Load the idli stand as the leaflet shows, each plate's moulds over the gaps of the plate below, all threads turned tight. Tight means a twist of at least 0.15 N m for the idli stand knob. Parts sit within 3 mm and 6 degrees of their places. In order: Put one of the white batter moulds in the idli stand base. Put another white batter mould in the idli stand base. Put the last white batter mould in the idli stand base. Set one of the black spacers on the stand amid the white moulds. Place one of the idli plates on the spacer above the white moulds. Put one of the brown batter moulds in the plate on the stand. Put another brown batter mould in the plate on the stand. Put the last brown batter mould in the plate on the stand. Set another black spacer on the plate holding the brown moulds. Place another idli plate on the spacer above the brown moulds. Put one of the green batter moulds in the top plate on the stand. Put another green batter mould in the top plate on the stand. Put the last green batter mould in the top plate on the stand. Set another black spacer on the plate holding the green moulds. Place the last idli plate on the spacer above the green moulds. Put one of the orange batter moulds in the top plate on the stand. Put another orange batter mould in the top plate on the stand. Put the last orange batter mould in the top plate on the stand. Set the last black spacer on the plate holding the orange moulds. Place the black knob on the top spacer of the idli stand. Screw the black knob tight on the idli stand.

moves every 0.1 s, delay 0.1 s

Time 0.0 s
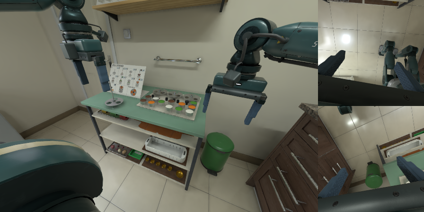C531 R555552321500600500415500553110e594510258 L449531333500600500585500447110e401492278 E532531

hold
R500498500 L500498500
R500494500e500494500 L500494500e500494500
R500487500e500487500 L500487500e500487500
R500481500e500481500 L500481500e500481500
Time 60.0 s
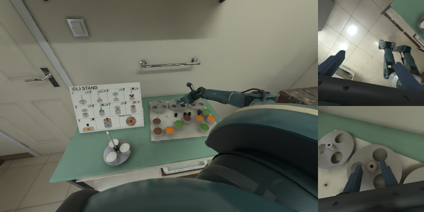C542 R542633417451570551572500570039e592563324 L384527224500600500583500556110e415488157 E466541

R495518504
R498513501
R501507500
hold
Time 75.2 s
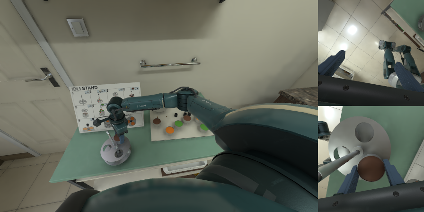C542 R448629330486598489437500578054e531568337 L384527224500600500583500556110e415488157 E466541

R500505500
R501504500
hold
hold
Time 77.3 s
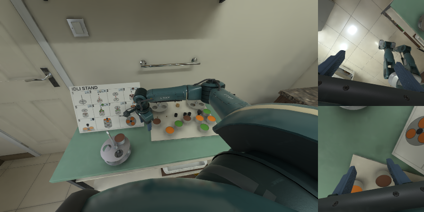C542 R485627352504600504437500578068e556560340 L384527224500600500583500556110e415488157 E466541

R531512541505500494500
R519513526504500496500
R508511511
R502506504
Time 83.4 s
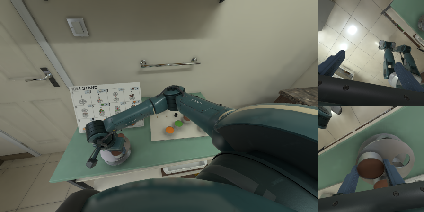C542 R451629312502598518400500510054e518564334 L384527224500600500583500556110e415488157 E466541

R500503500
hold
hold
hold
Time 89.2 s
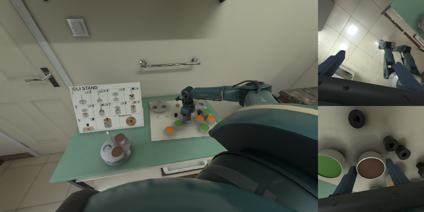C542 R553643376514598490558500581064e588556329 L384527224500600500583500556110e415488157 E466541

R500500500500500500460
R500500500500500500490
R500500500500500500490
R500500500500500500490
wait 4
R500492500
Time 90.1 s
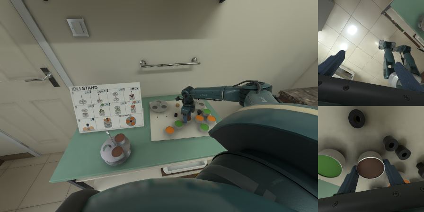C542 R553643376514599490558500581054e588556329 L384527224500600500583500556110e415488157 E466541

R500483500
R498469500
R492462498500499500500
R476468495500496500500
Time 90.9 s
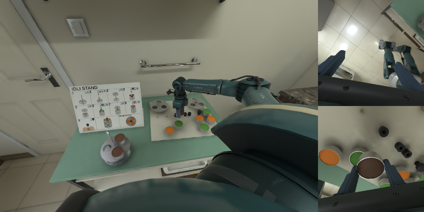C542 R535626372516598491551500586054e585553332 L384527224500600500583500556110e415488157 E466541

R448493489500492500500
R447493489500492500500
R448493490500492501500e463502513
R447493489500492501500
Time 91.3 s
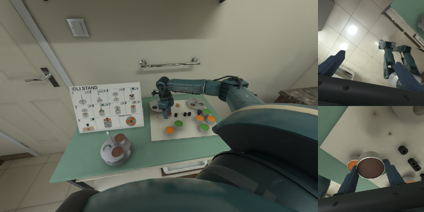C542 R516624369516598493542499591054e572556337 L384527224500600500583500556110e415488157 E466541

R447492489500492500500
R448493489500492500500
R447493490500492500500
R447493490500492500500
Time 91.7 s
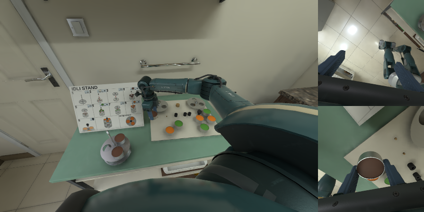C542 R491620364517598495530500595054e555557341 L384527224500600500583500556110e415488157 E466541

R447493489500492500500
R448493489500492500500
R447492489501492501500
R448493486501492501500
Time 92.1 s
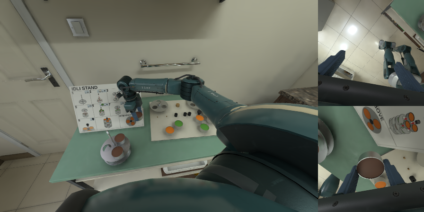C542 R469617359518598496519500598054e534557341 L384527224500600500583500556110e415488157 E466541

R449495482500492501500
R455497474500492500500
R460499466500492500500
R468501458501493500500
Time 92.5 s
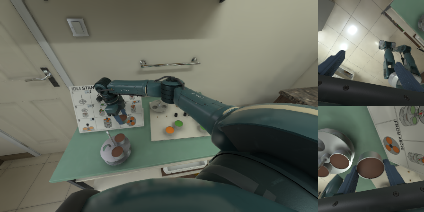C542 R449616350518598499507500600054e514555335 L384527224500600500583500556110e415488157 E466541

R475503454500494500500
R481505451500494500500
R483507450499494500500
R485513455499495500500
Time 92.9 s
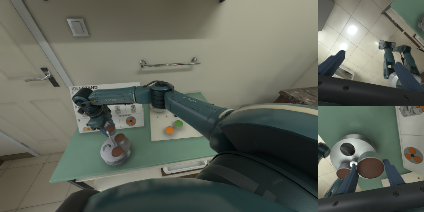C542 R439617331518598501498499600054e505557330 L384527224500600500583500556110e415488157 E466541

R488519464500496500500
R493521480
R497519493500499501500
R500511499
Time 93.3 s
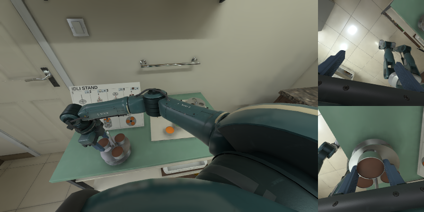C542 R434624318518598502493499600054e499561324 L384527224500600500583500556110e415488157 E466541

hold
hold
R500500501
R501501501
R502503501
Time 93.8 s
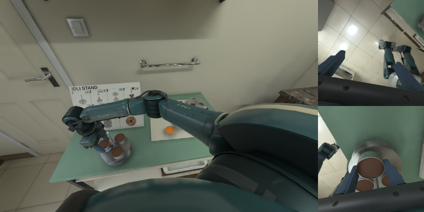C542 R434627318517599502493500600054e499562324 L384527224500600500583500556110e415488157 E466541

R501505501
R500506500
R500506500
R500506500
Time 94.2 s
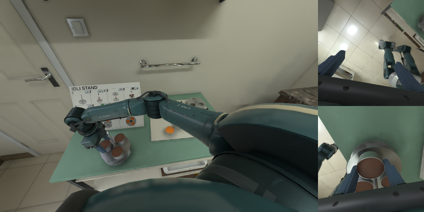C542 R435628319517598502493500600054e499563324 L384527224500600500583500556110e415488157 E466541

R500505500
R500504500
hold
R500500500
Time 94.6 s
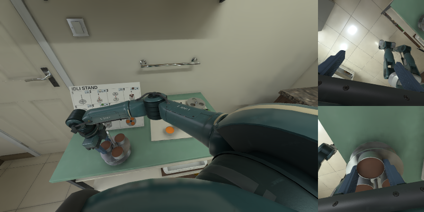C542 R435630319517598502493500600054e499564323 L384527224500600500583500556110e415488157 E466541

hold
R500500500500500500511
hold
hold
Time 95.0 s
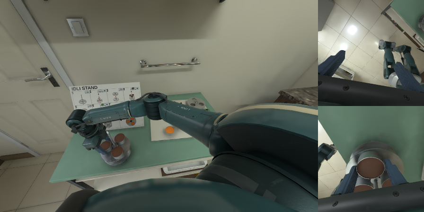C542 R435631319517599502493500600063e499564323 L384527224500600500583500556110e415488157 E466541

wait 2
R500494500
R499486500
R501473500
R505461499500500501488
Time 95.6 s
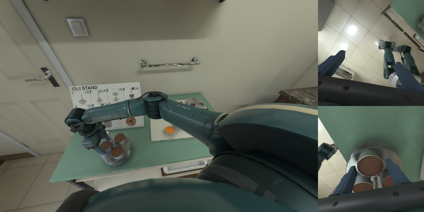C542 R435629319517598502493500600065e500563324 L384527224500600500583500556110e415488157 E466541

R519463499500501504500
R537475500499503507500
R551484502499504509491
R557486504499504510500
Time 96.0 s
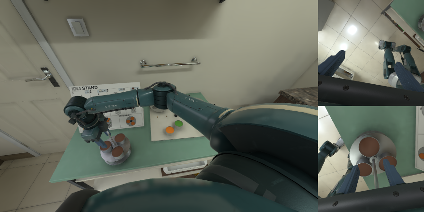C541 R443614318511599501494499600053e510558333 L384527224500600500583500556110e415488157 E466541

R558490509499504511494
R558495517499505512500
R554502527500505513500
R551509535500505513500
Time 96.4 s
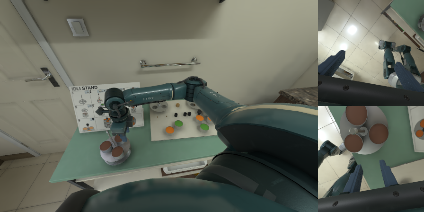C542 R466610322495600501500499600038e541558341 L384527224500600500583500556110e415488157 E466541

R547512540500505513500
R545513541500505513500
R544513543501505513500
R544513542501505513500
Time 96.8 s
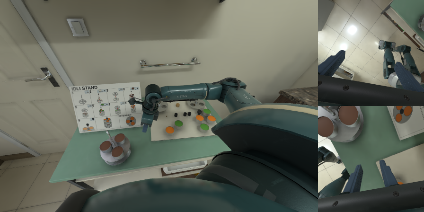C542 R484613336478597502507500600038e575557336 L384527224500600500583500556110e415488157 E466541

R544513543502505513500
R543513543502505513500
R543512543502505513500
R545512544502505513500
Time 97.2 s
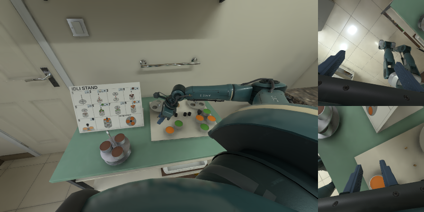C542 R504619356458591506515500599038e595552325 L384527224500600500583500556110e415488157 E466541

R545512543503505513500
R545513544504505513500
R543513543504504513500
R541513541503504512500
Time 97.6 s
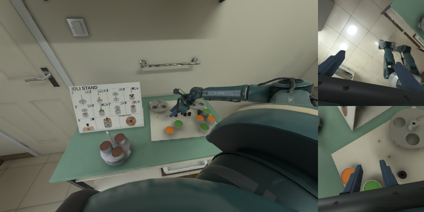C542 R521624371444582512521500598038e603548318 L384527224500600500583500556110e415488157 E466541

R534513533503504510500
R520514520502502507500
R509512509501501503500
R502506503
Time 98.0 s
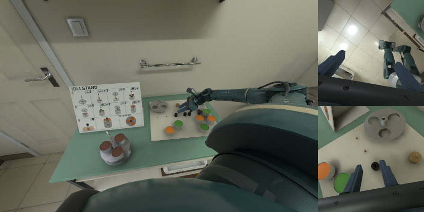C542 R537630387433571519527500596038e602552319 L384527224500600500583500556110e415488157 E466541

R500502500501500500500
hold
R500500500
hold
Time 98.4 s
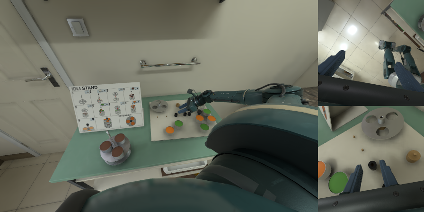C542 R538632388432571520527499596038e601554319 L384527224500600500583500556110e415488157 E466541

hold
R496504500500499500500
R492510501500498500500
R488519502500497500500
R487525503500496500500
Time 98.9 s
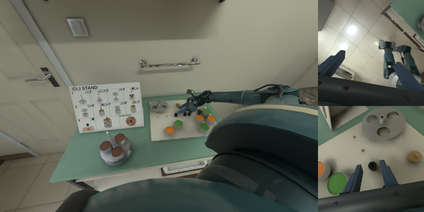C542 R536634388432571519526499597038e600555320 L384527224500600500583500556110e415488157 E466541

R491523502e485516509
R497517501
R500508501
hold
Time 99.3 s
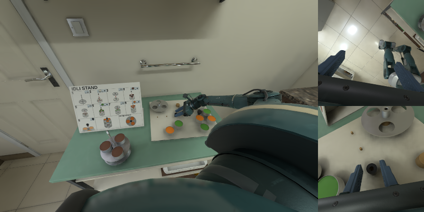C542 R533642389431571516522500597038e595562323 L384527224500600500583500556110e415488157 E466541

hold
R500500500500500500462
hold
hold
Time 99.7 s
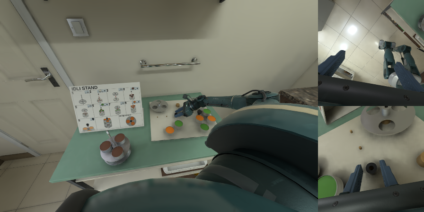C542 R533643389431571516522499597036e594562323 L384527224500600500583500556110e415488157 E466541

hold
hold
hold
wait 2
R500491500
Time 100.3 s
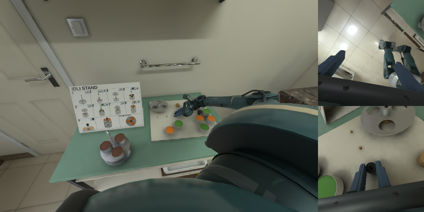C542 R533643389431571516522500597022e594562323 L384527224500600500583500556110e415488157 E466541

R500481500
R498468499500499500500
R494461495500498500500
R482463485500495500500
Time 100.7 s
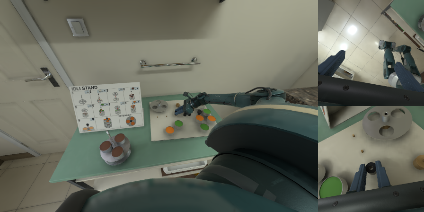C542 R533636389431571516522500598022e597558322 L384527224500600500583500556110e415488157 E466541

R469472474499492500500
R460478468499490500500
R458480466500489500500
R458481466500489500500
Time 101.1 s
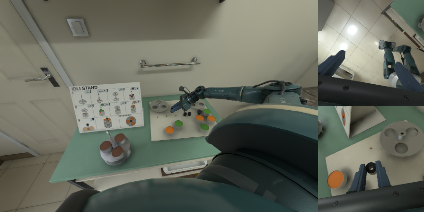C542 R521624380430571509513500599022e600552321 L384527224500600500583500556110e415488157 E466541

R459481467500489500500
R459481467500489501500
R458480466500488501500
R459480467500489500500
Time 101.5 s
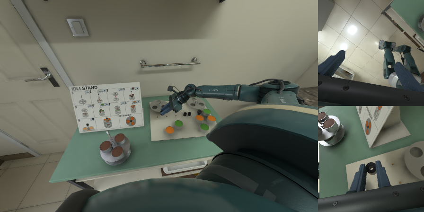C542 R504616366430571498497499600022e598552323 L384527224500600500583500556110e415488157 E466541

R458480466500489500500e482502514
R459481466499489500500
R460481467499489500500
R460481467500489500500
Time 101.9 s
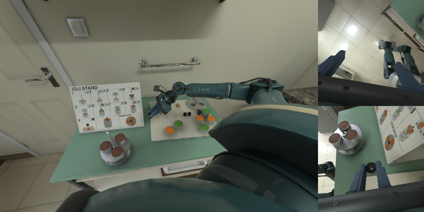C542 R489609354431571488483499598022e591553328 L384527224500600500583500556110e415488157 E466541

R459480467500489501500
R459480466500489501500
R459481466500489500500
R460481467500490500500
